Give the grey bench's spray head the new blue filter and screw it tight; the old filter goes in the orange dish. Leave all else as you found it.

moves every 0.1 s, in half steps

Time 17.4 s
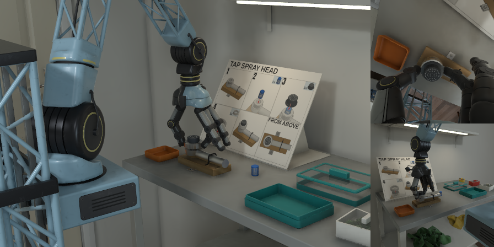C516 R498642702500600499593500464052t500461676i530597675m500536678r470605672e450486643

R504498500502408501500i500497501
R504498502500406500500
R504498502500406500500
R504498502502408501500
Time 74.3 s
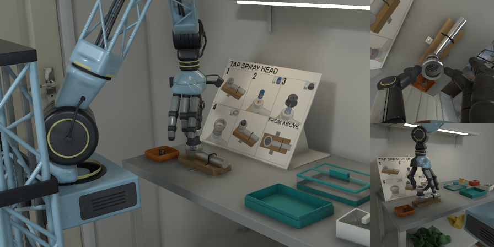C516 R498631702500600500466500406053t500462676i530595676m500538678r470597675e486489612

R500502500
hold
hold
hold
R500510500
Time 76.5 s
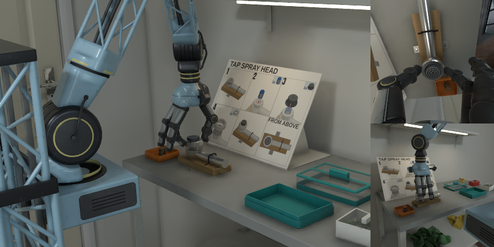C516 R498640702500600500406500465052t500462676i530594676m500538678r470595676e481489622

R500500500500594500500
R498500499500594500500
R498502499500594500500
R499500502500594500500
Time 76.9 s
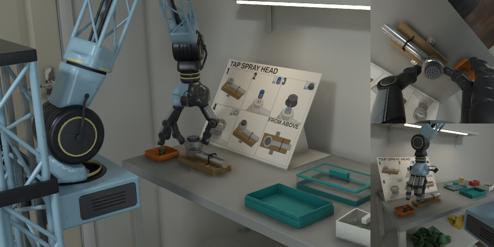C516 R499640702500600500407500536052t500462676i530594676m500538678r470595676e474487626

R499500502500594500500
R499502502500594500500
R499502502501594498500
R499500502501594498500
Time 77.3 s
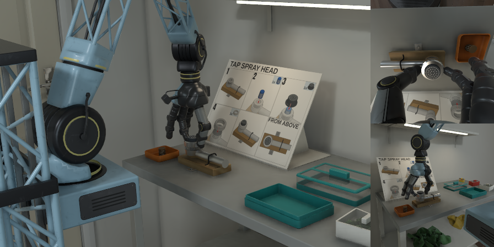C516 R498640702500600500454500589052t500462676i530594676m500537678r470595676e468486629

R499500502502592501500
R499502502502590501500
R499502502500590500500
R499502502500590500500
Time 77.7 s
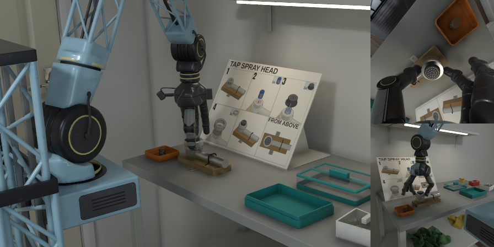C516 R498640702500600500522500598052t500461676i530594676m500537678r470595676e463485633

R501502503500590500500
R500502500500590500500
R499502502500590500500
R502502501500590500500
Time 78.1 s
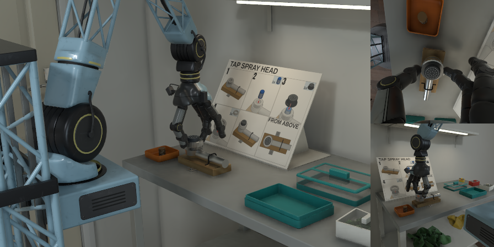C516 R498640702500600500579500561052t500461676i530594676m500537678r470595676e458485636

R502502501501590498500
R502502501501590498500
R502502501500590500500
R502502501500590500500
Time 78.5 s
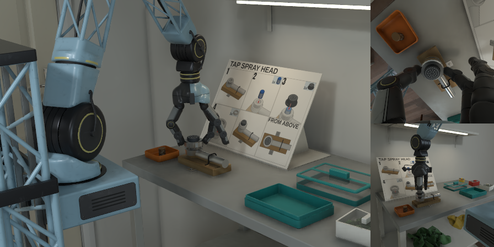C516 R498640702500600500600500497052t500461676i530594676m500537678r470595676e454485639

R500502500500590500500
R500502500500592500500
R502502501500594500500
R500502500501594498500
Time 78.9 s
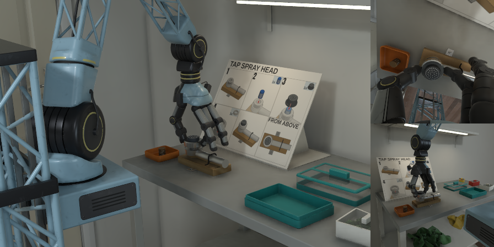C516 R499640702499600500574501433052t500462676i530594676m500537678r470595676e449486642

R500502500500594500500
R500502500500594500500
R500502500500594500500
R501502498500594500500
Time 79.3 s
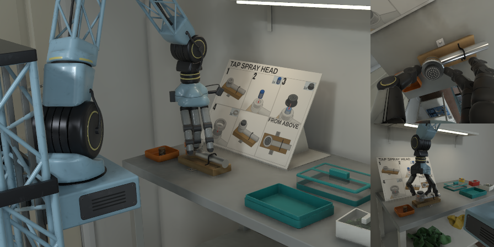C516 R499641702500600501520501402052t500462676i530594676m500538678r470595676e443486645

R501502498500594500500
R500502500498588499500t500508498m500489498r500499500
R500502500498566499500t500502500m500497500r500499500
R500502500500540500500t500499500m500501500r500501500
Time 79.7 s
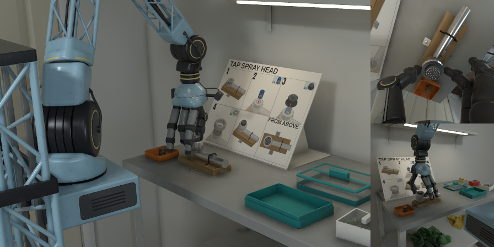C516 R499641702500600500450500413053t500462676i530594676m500538678r470594676e438488650

R501502498500516500500r500501500
R501502498500504500500t500499500
R500502500t500499500m500501500
Rt500496500m500503500
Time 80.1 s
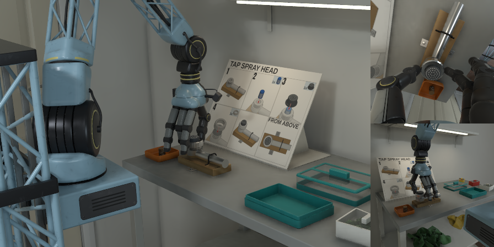C516 R499641702500600500443500418057t500460676i530594676m500540678r470596676e437488650

Rt500493500i500511494m500506500r500511494
Ri500517491m500505500r500517491
Rt500497500i500517491m500502500r500522486
R500500500500494500500i500516490r500516489
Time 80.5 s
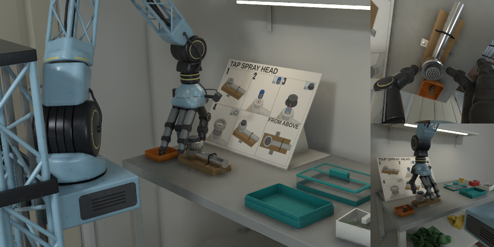C516 R499641702500600500444500417067t500454676i530612667m500544678r470614665e437488650

R500500500500472500500i500514490m500499500r500512491
R501500498500448500500i500510492r500507494
R501500498500428500500i500506495r500504496
R501498498500414500500i500503497r500503497
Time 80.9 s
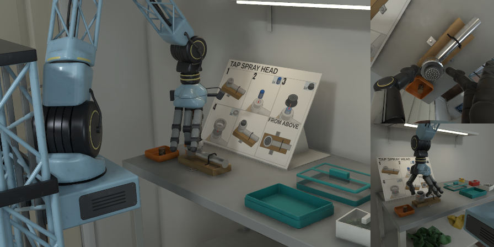C516 R499641702500600500476500403066t500454676i530623659m500544678r470621660e441487648

R502498501500408500500r500503497
R502500501500408500500i500502498r500503497
R500500500500408500500i500504496r500503497
R501500498500408500500i500504496r500503497
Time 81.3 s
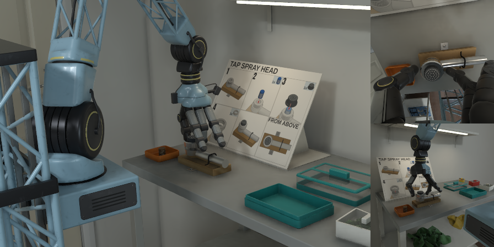C516 R499641702500600500545500411066t500454676i530622659m500544678r470620662e446486644

R501500498500408500500r500503497
R502500501500410500500i500504496
R501498503500410500500i500503497r500503497
R500498500500408500500r500507494
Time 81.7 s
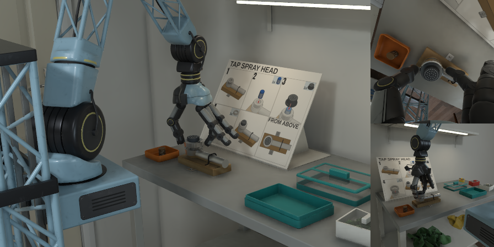C516 R499641703501600500595499469066t500454676i530622660m500544678r470618663e451486641

R500500500499408502500r500507494
R500500500499410502500r500508493
R499500502500410500500i500503497r500503497
R500500500500408500500
